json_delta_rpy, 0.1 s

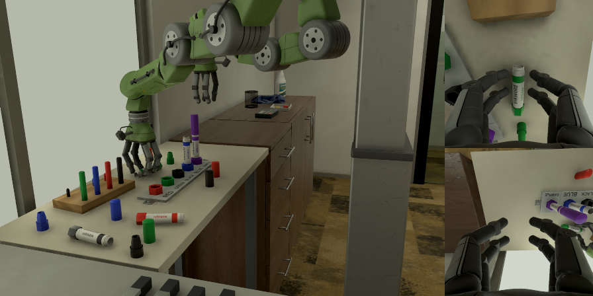R 442 -372 205, 0 0 -100, 0 100 0, 35, tips 18 -26 147, 18 26 146, -18 26 146, -18 -26 146. L 552 -102 21, 0 0 -100, 97 -25 0, 34, tips 18 25 146, 18 -25 146, -18 -25 146, -18 24 146. Base. Camera -81 947 398, 32 -91 -25, -94 -33 -2

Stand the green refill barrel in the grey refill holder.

{"left": {"position": {"x": -0.2, "y": -0.2, "z": -1.6}}}
